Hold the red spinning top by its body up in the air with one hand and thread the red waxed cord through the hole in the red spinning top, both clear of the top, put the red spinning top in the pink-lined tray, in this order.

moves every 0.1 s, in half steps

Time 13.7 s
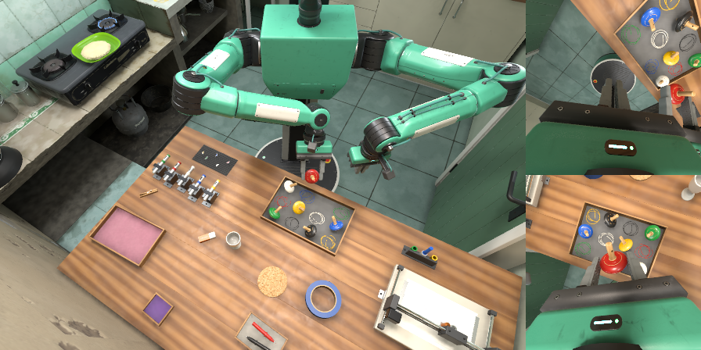C559 R533718384498587451400500503048e442638410 L572710385499599510401501487007e655647413

R403440544500456500500 L386530502e404504434
R403440544498458500500 L386528502e401508440
R403438544498458498500 L384530500500500502500e395510445
R401438542498458498500 L384530500e391516451
R405440540496460498500 L386532500e392518459
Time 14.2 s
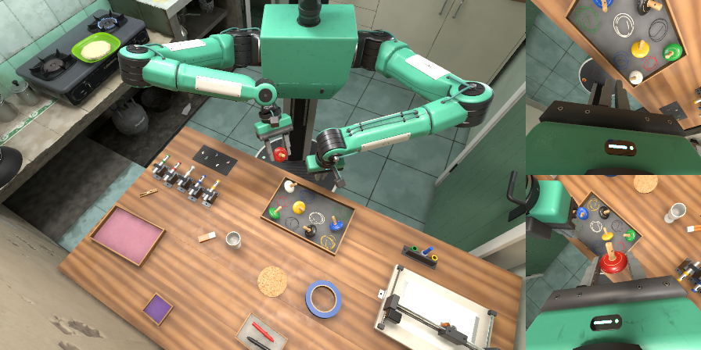C559 R504699396522586454409501459048e402636437 L537720384499599511401500487007e627649397

R425452534494466499500 L388534499e389524465
R448466524496476500500 L396538501e393526473
R475482512498488500500 L420550499e414530481
L448564498500500502500
R504498502 L476572498
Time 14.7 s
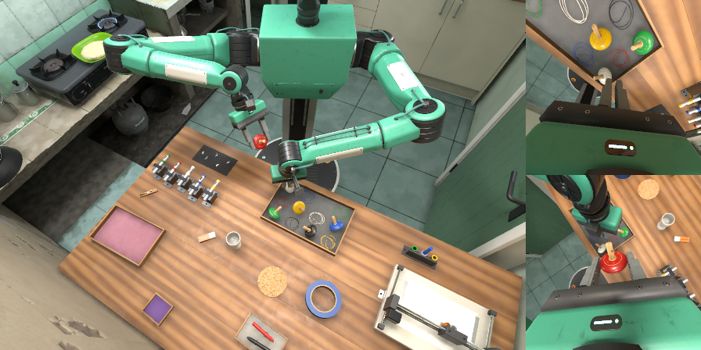C559 R491692401531584456418500442048e386641455 L511733384499599511401501487007e602656391

L494572499
L500558502e492530497
L502542504
L502520502
hold
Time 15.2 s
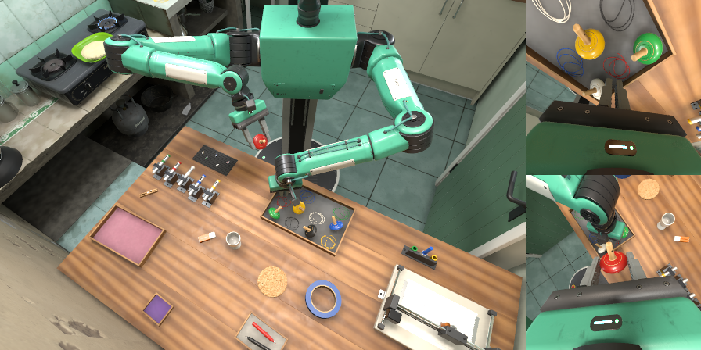C559 R491692401531584456418500443048e386642456 L510747384499599511401500487007e599664389

hold
hold
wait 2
R504498502 L504498502
R506500501 L506498501
hold
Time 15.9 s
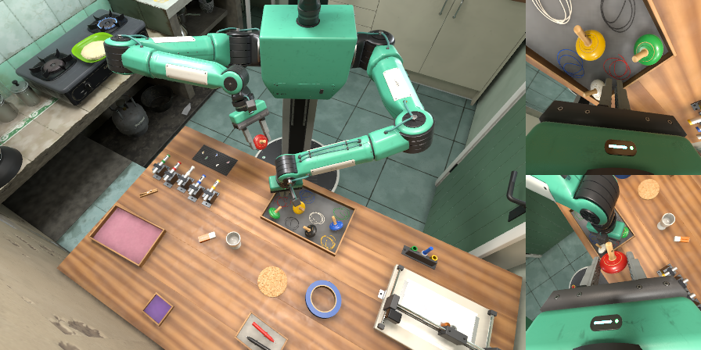C559 R492692401531584456418500443048e386642455 L511747384499599511401500487007e600664389

hold
hold
L498512504502484500500
L497526506504470500500
R504498502 L497532506504470500500
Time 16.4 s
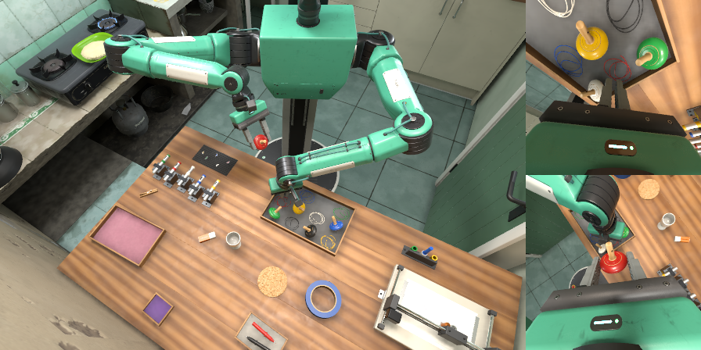C559 R492692401531584456418500443048e386642455 L510750384498599512403500476007e599666389

L497528506502474502500
L499524506500484502500
L502518504500494500500
L502516502
L502516502e494508499
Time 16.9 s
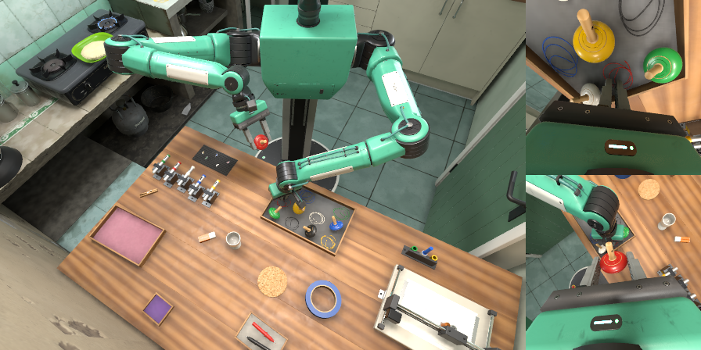C559 R492692401531584456418500443048e387641455 L509757385496599512407500464007e599671389

hold
L502508502500500500497
hold
L502508502500500502507
hold
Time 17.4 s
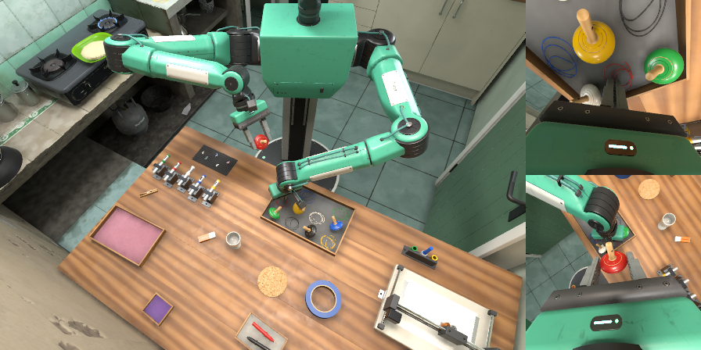C559 R492692401531584456418500443048e387641455 L510757385496599512407500464002e599670389

L502508502
hold
hold
L502506502500500500495
L502502502
L502492502
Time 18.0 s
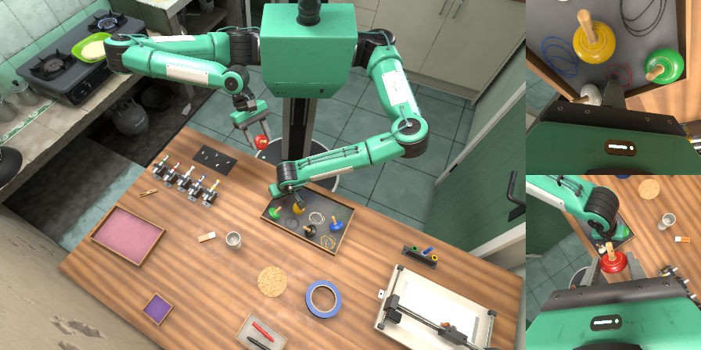C559 R492692401531584456418500443048e387641455 L509757385495599512407500464000e599670389

L502478502
L502458502
L502444502e504468502
L502442502
L502444502
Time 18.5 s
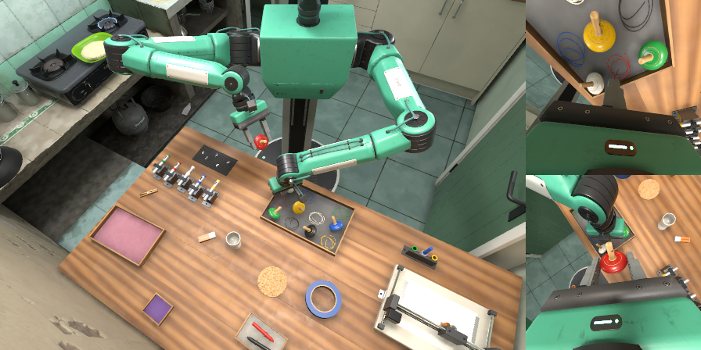C559 R492692401531584456418500443048e387641455 L509744385495599512407500464000e600664390

L502454502
R502498502 L502468502
L502482502
hold
hold
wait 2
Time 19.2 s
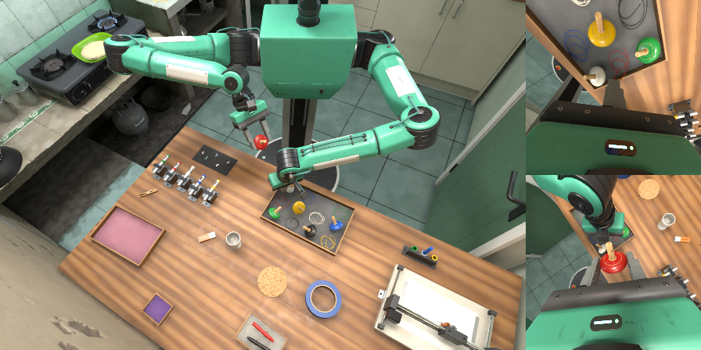C559 R492692401531584456418500443048e387641455 L509739385495599512407500464000e601660390

L502474502
L502444502500502500500e502472504
L502414500500510504500e511458507
L502394500501520510500e519460508
L502384502502536520500e531470509
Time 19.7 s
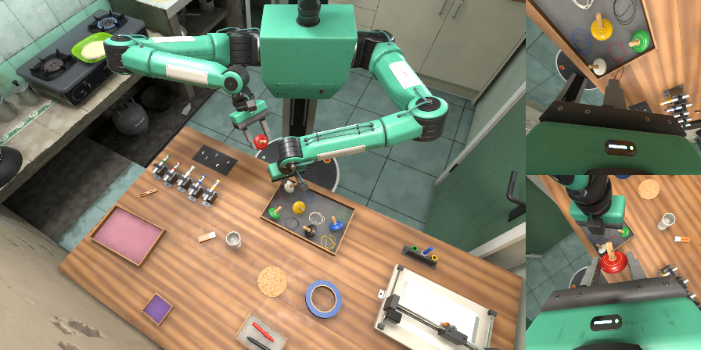C559 R492692401531584456418500443048e387641455 L509722384493599513404497471000e604652391

L500382502502550528500e533484507
L498380500501556532500e531494505
L498382502497558532500e529496506
L500384504495556535500e522498504
R504496504 L502382504493556535500e520498504
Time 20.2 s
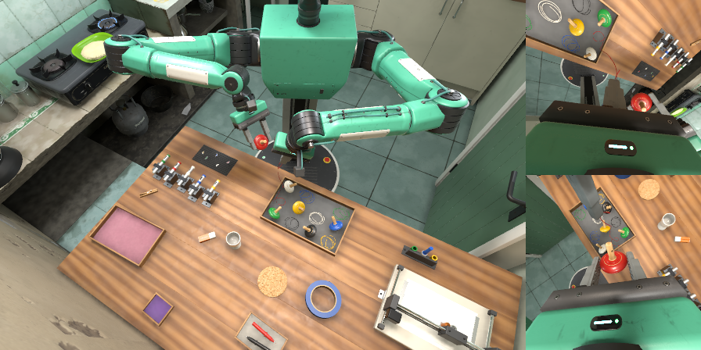C559 R492692401531584456418500443048e387641455 L508693385476595520405473517000e613649394

R516486503501494492500 L515386509491554537500e522500504
R532472501501488484500 L530390518489554537500e537506507
R550456502502482474500 L553404528485552539500e557516511
R563444505501476466500 L573424538483550540500e574528516
R569438504501474462500 L590448545481548540500e588544523
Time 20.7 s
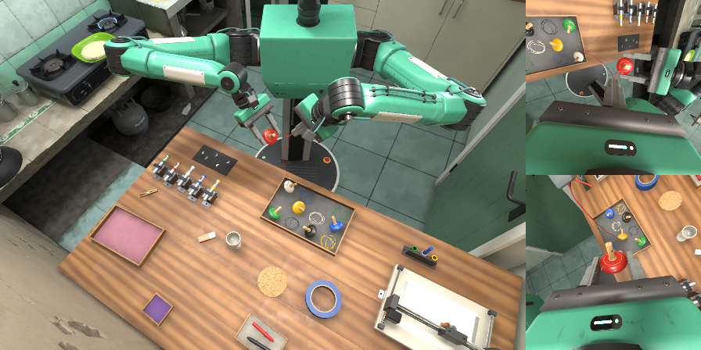C559 R500685401548579461426513434048e386643454 L516664390457586528440450563000e627651397

R569438504501474460500 L594464546481546538500e593554528
R567436504501476460500 L582478545483540534500e574556526
R561438505501476462500 L558486541486530527500e548564516
R549448504501480468500 L518496525491518515500e508546499
R532464501500486476500 L487502507
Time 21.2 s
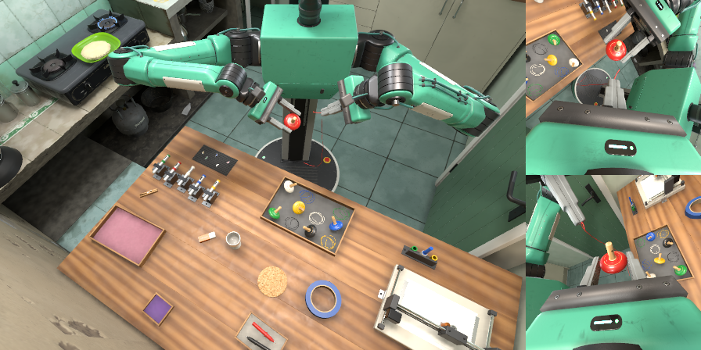C559 R519667402581554478454537420048e388649449 L536656401443575533485450586000e643664402

R516480503 L480502502
R504492504500498496500
R503498506
hold
hold
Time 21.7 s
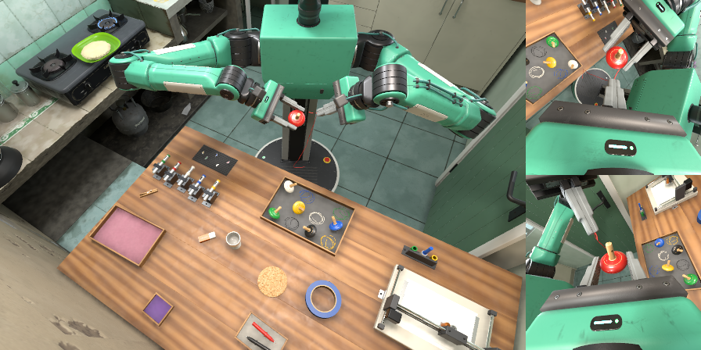C559 R521665402585549481459540418048e388651447 L533656401443575534485450585000e642665401

L500500502
L498502502
R500500502
hold
hold
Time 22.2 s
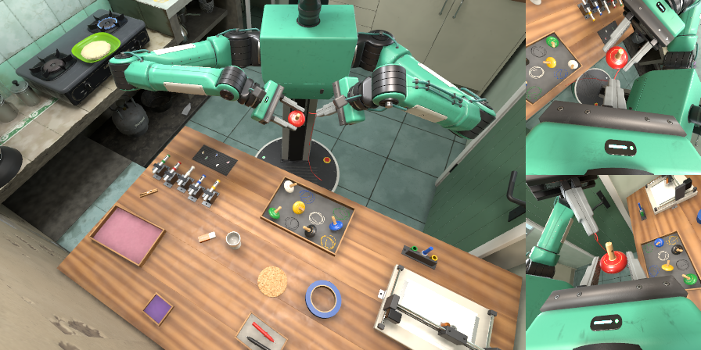C559 R521665402585549481459540418048e388651447 L533657401443575534485450585000e641665401

hold
hold
hold
hold
hold
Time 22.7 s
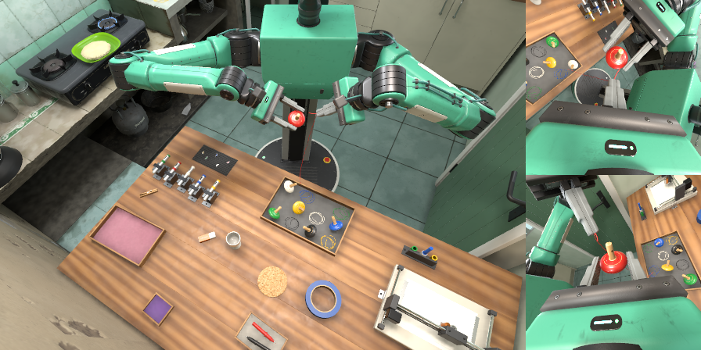C559 R521665402585549481459540418048e388651447 L533657401443575534485450585000e641665401

hold
hold
hold
hold
hold
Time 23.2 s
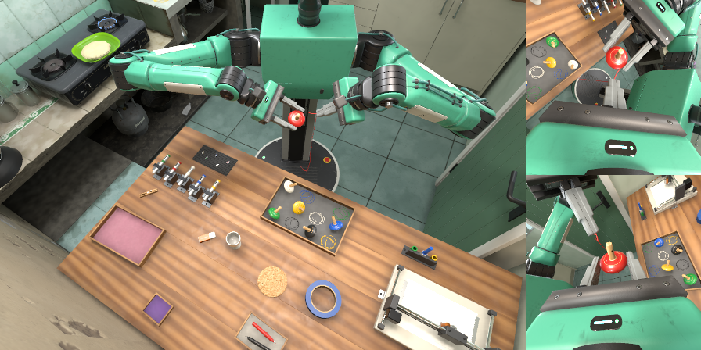C559 R521665402585549481459540418048e388651447 L533657401443575534485450585000e641665401

hold
hold
hold
hold
hold
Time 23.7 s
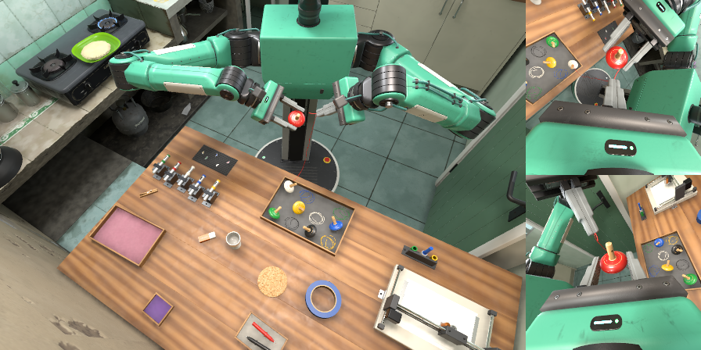C559 R521665402585549481459540418048e388651447 L533657401443575534485450585000e641665401

hold
hold
hold
hold
hold
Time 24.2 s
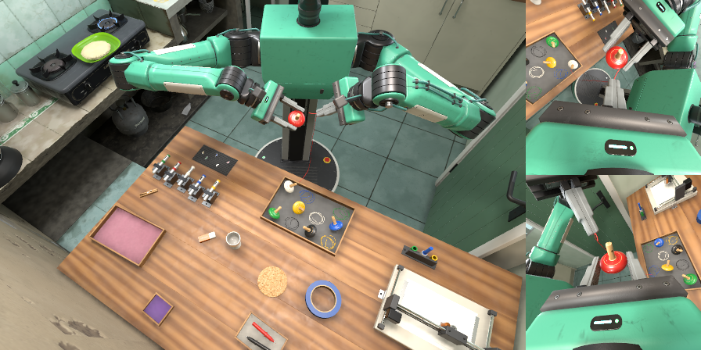C559 R521665402585549481459540418048e388651447 L533657401443575534485450585000e641665401

hold
hold
hold
hold
hold
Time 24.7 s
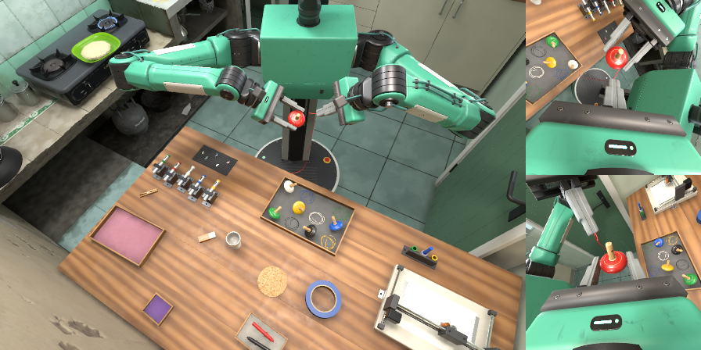C559 R521665402585549481459540418048e388651447 L533657401443575534485450585000e641665401

hold
hold
hold
hold
hold
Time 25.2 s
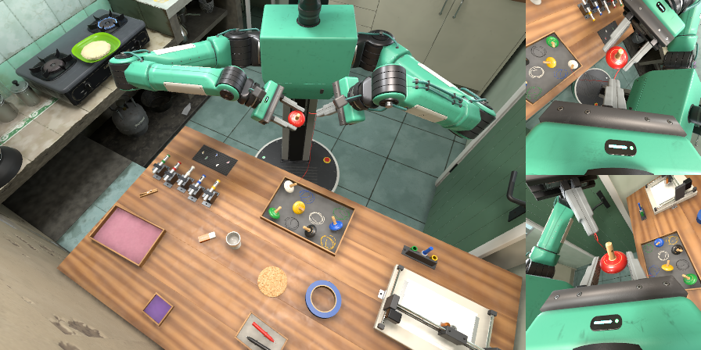C559 R521665402585549481459540418048e388651447 L533657401443575534485450585000e641665401

hold
hold
hold
hold
hold
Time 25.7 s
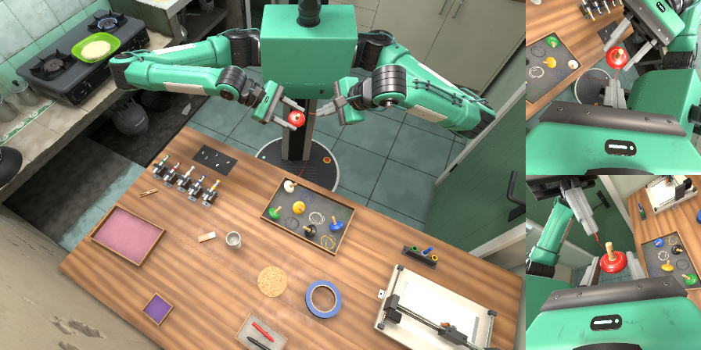C559 R521665402585549481459540418048e388651447 L533657401443575534485450585000e641665401

hold
hold
hold
hold
hold
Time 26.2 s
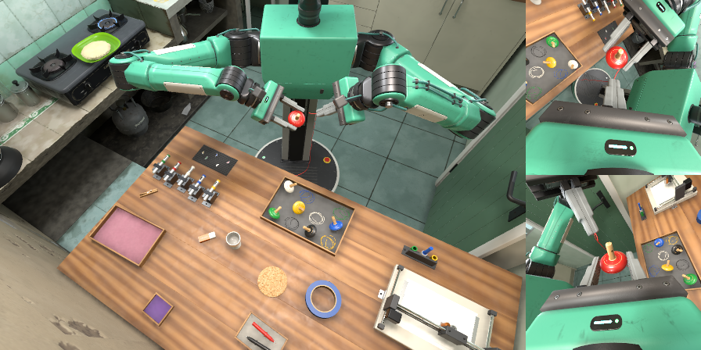C559 R521665402585549481459540418048e388651447 L533657401443575534485450585000e641665401

hold
hold
hold
hold
hold
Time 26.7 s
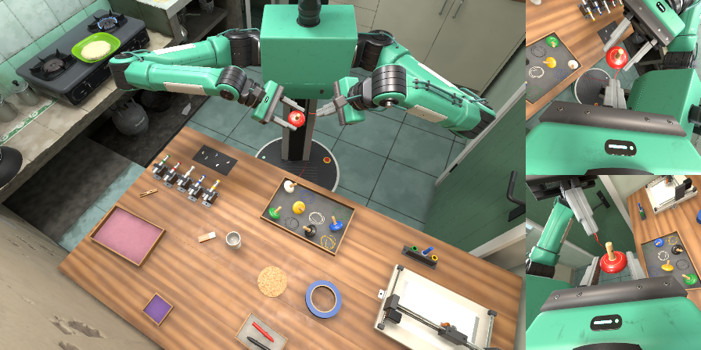C559 R521665402585549481459540418048e388651447 L533657401443575534485450585000e641665401

hold
hold
hold
hold
hold
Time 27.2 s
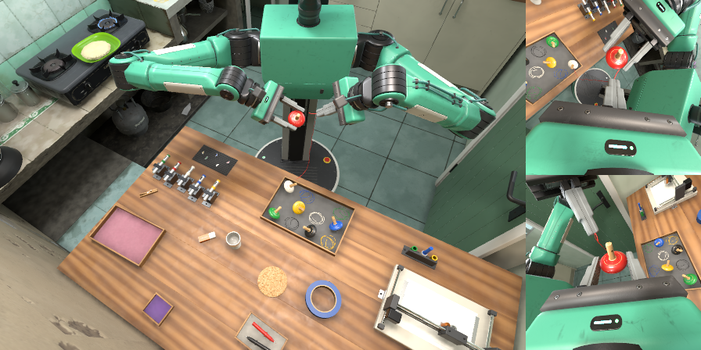C559 R521665402585549481459540418048e388651447 L533657401443575534485450585000e641665401

hold
hold
hold
hold
hold
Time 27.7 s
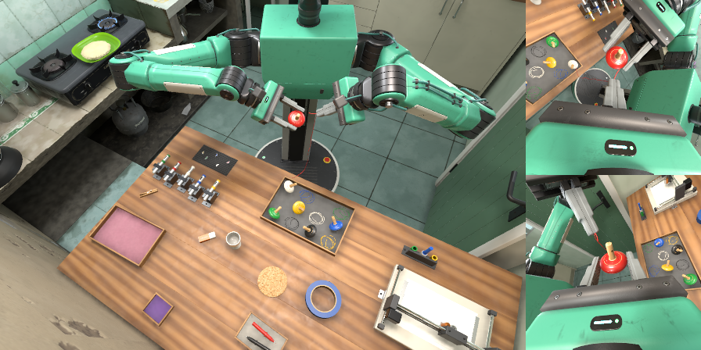C559 R521665402585549481459540418048e388651447 L533657401443575534485450585000e641665401

hold
hold
hold
hold
hold
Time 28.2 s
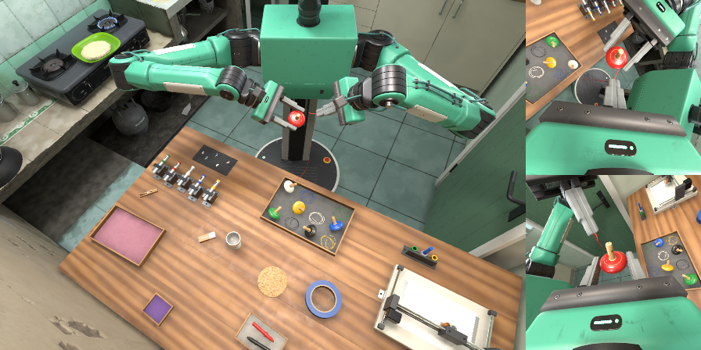C559 R521665402585549481459540418048e388651447 L533657401443575534485450585000e641665401

hold
hold
hold
hold
hold
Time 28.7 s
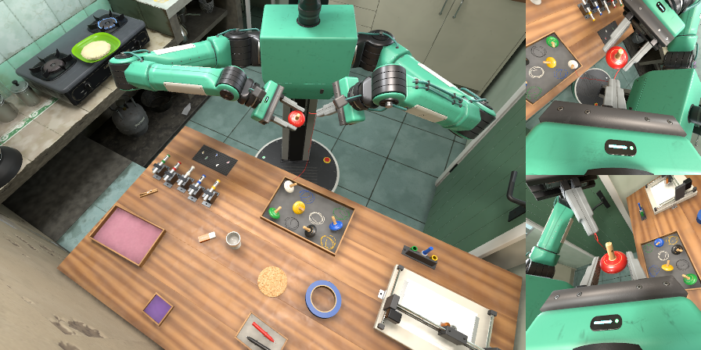C559 R521665402585549481459540418048e388651447 L533657401443575534485450585000e641665401

hold
hold
hold
hold
hold
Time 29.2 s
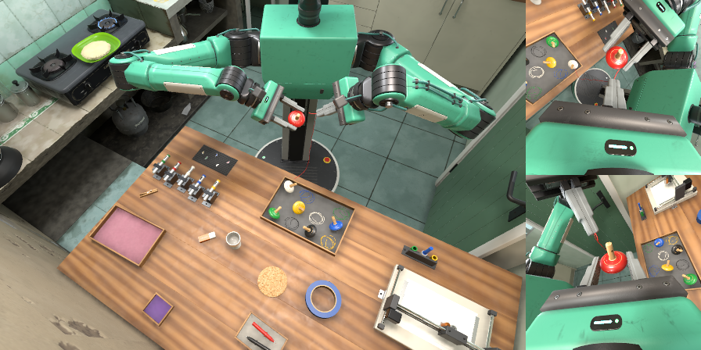C559 R521665402585549481459540418048e388651447 L533657401443575534485450585000e641665401

hold
hold
hold
hold
hold
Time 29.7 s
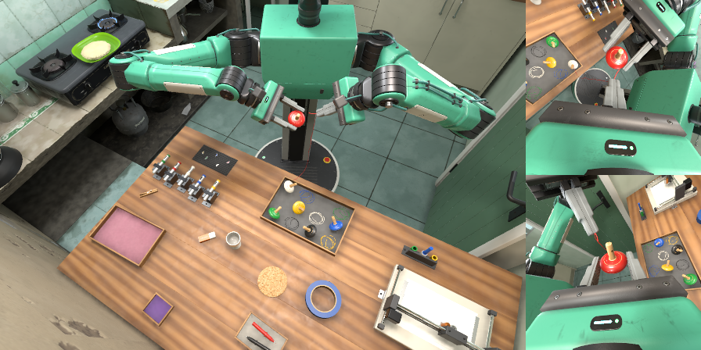C559 R521665402585549481459540418048e388651447 L533657401443575534485450585000e641665401

hold
hold
hold
hold
hold
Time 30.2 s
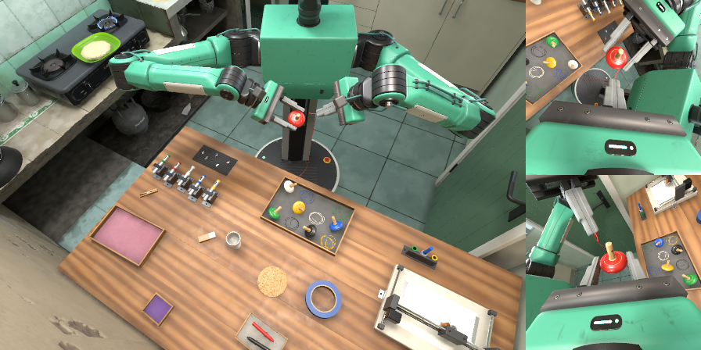C559 R521665402585549481459540418048e388651447 L533657401443575534485450585000e641665401

hold
hold
hold
hold
hold
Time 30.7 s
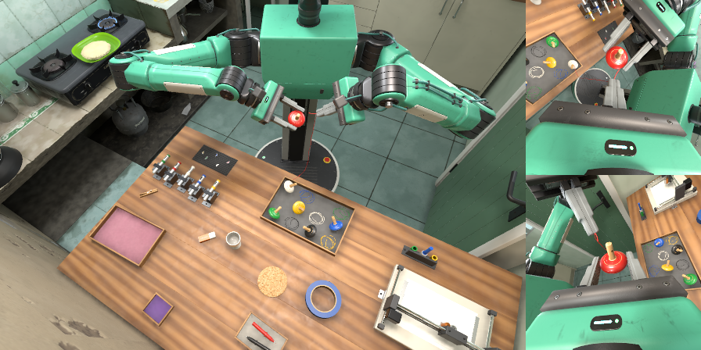C559 R521665402585549481459540418048e388651447 L533657401443575534485450585000e641665401

hold
hold
hold
hold
hold
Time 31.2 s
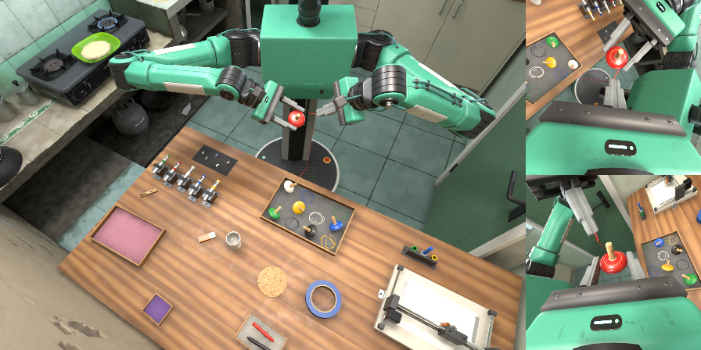C559 R521665402585549481459540418048e388651447 L533657401443575534485450585000e641665401

L498500504500492500500
L495500506500484498500
R500498504 L491498509500476496500
L489498509500468496500
L489500509499464494500
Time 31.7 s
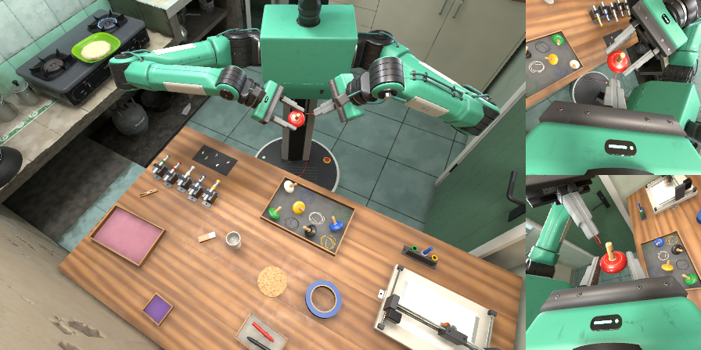C559 R521665402585549481459540418048e388651447 L531657402440577523468451581000e644662402

L489498509498466494500e513468511
L489498509498466494500
L489500509500466496500
L491500509500472496500
L495498506500480496500
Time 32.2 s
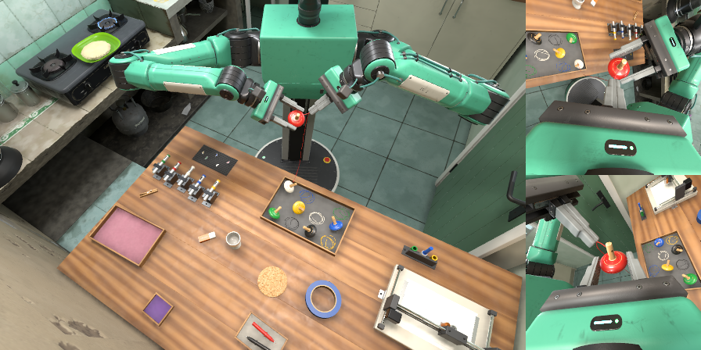C559 R521665402585549481459540418048e388651447 L528657403439579505444453569000e645654404

L498498504500490498500
hold
hold
hold
hold
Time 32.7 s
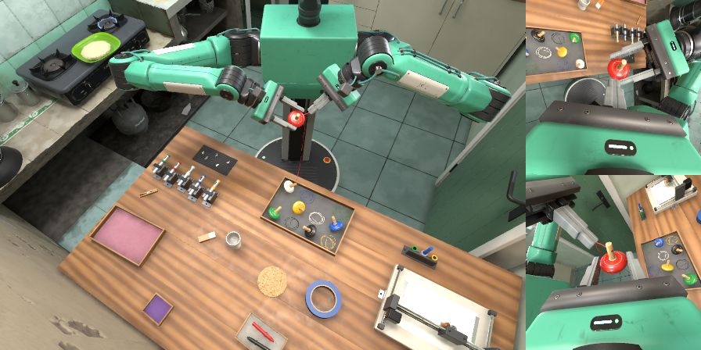C559 R521665402585549481459540418048e388651447 L528657403440580501439454565000e645652405

hold
L502498504
hold
hold
hold
